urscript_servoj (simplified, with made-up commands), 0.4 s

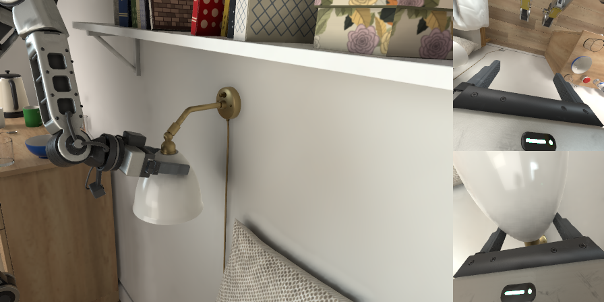R joints 143 17 131 124 125 74 27, 440 -460 1087, 95 1 -31, -1 100 0, 93. L joints 152 5 -99 79 -29 99 -105, 276 -41 1309, 0 0 -100, 0 100 0, 110. Torso joints 438. Camera 107 -1063 1369, 59 73 -35, 79 -61 5
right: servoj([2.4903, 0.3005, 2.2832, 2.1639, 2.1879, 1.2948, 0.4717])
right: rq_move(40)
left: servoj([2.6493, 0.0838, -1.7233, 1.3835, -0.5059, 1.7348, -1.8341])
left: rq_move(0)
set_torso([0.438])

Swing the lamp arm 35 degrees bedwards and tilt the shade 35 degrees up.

right: servoj([2.4216, 0.4567, 2.2112, 1.8468, 1.8470, 1.4175, 0.6055])
right: rq_move(55)
left: servoj([2.6490, 0.0828, -1.7234, 1.3819, -0.5060, 1.7354, -1.8343])
